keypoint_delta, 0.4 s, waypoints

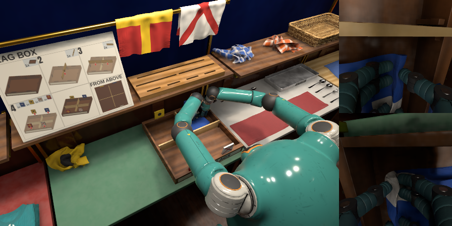R 200 984 972, -22 94 27, 44 34 -83, 7, tips 0 -13 145, 12 11 146, -12 11 146. L 125 983 934, -12 93 34, -45 -35 82, 7, tips 0 13 144, 12 -11 145, -12 -11 145. Base. Camera 1795, 1 71 70, 100 -2 0

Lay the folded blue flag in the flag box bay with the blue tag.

R500500500492494513506505486t500494501i500511502m500509501 L499500499496494515510506488t500506501i500490503m500490503
